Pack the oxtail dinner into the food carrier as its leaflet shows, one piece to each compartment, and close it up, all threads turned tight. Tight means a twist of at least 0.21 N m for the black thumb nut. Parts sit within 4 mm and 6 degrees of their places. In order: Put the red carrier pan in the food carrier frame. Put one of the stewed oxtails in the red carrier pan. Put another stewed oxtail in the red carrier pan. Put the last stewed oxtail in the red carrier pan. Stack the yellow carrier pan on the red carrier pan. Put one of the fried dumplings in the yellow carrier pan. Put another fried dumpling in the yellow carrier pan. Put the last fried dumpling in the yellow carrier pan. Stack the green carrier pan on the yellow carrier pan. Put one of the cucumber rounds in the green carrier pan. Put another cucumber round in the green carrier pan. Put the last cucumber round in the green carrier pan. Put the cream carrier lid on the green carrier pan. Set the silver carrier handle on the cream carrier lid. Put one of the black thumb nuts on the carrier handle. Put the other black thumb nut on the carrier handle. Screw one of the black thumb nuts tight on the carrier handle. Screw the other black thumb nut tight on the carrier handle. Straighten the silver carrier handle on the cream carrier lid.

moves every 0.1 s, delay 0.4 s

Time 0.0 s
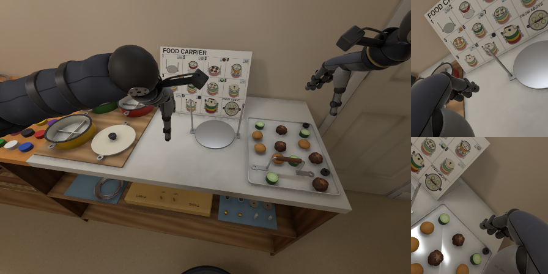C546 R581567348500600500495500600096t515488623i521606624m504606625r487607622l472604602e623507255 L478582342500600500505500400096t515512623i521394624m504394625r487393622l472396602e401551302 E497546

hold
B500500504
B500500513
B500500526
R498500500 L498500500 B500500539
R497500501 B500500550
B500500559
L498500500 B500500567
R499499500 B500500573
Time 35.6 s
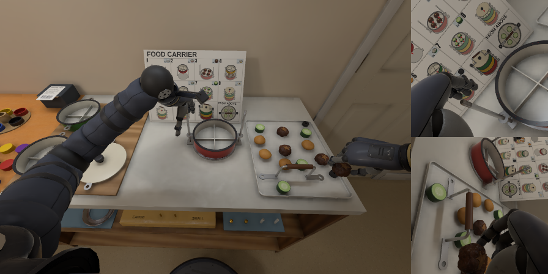C547 R600606316518594529414500552025t516518624i515574625m507543564r490541558l479541552e641559219 L483603360496600497473496404096t515515621i521391622m504391624r488390620l472393600e413594312 E512548

R455486531500504500500 L445503492500485501500
R455486531501505500500 L445502492500485500500e461474462
R456486530501505500500 L445502492500485500500
R459487527501504500500 L450502492501487500500
R463488525500503500500 L455502492501488500500
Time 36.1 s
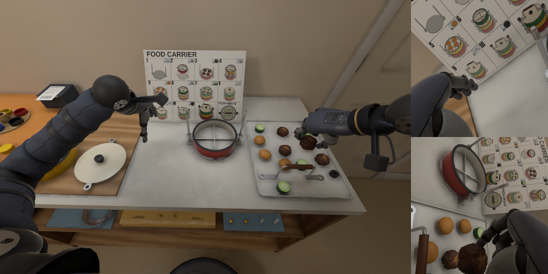C547 R576596333520594527419500558026t515518624i515573625m507545563r490542556l478541551e637564248 L452605355497600498500498400096t515515621i521391622m504391624r488390620l472393600e390590295 E512548

R469490522500503500500e476491532 L461501493500490500500
R475492518501503500500e479492524 L470501496500492500500e490411481
R479493514 L476500496500493500500e500419488
R482494513501502501500 L477499496501493500500
R480494514500502501500 L474501496501493500500
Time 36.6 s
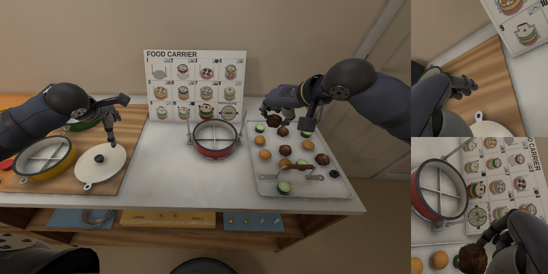C547 R554589349522594525424501565026t515518624i515573625m507545563r490542556l478541551e623564275 L425606351498600498526499403096t515515621i521391622m504391624r488390620l472393600e372571275 E512548

R470490521500503500500 L462502494500490500500
R460488528500504499500 L450502493500487500500
R455493530501503500500 L444502492501486499500
R457500528501502500500 L444503491501485499500
R472508519 L446503491501485500500
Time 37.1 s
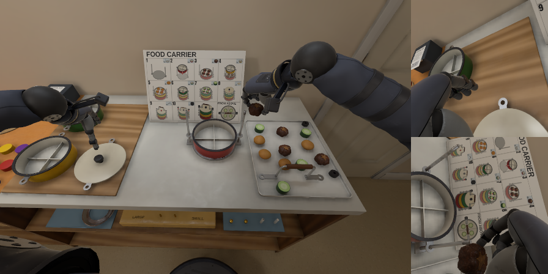C547 R541586358523594525427500568026t515518624i515573625m507545563r490542556l478541551e612560286 L410607349499600499539499408096t515515621i521391622m504391624r488390620l472393600e370536266 E512548

R487513510 L447504492501486501500
R497511503 L450510492500490501500
L455516493500495500500
L470520495
L486519497
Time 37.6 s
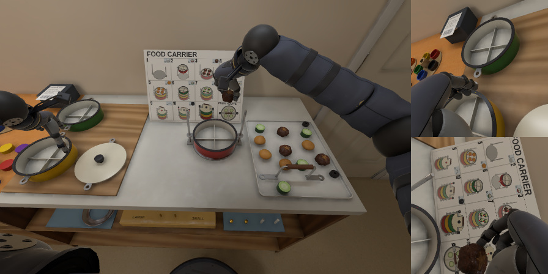C547 R522584371525594523430501572026t515518624i515573625m507545562r490542556l478541551e591558300 L381609345500600500562499421096t515515621i521391622m504391624r488390620l472393600e373523257 E512548

R500500500 L496512499500500501500
hold
L501500500
hold
R500501500
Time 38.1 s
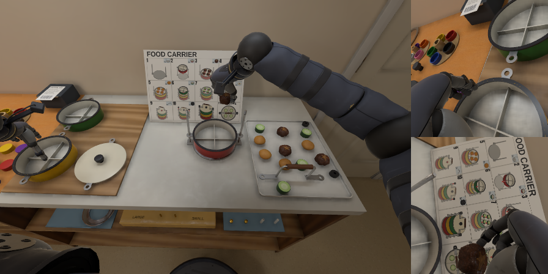C547 R521587372525594524430500572026t515518624i515573625m507545562r490542556l478541551e590559300 L362617342501600500569499427096t515515621i521391622m504391624r488390620l472393600e373525257 E512548

R500512500e502503499
R500527500
R500541500
R501551500
R500556500
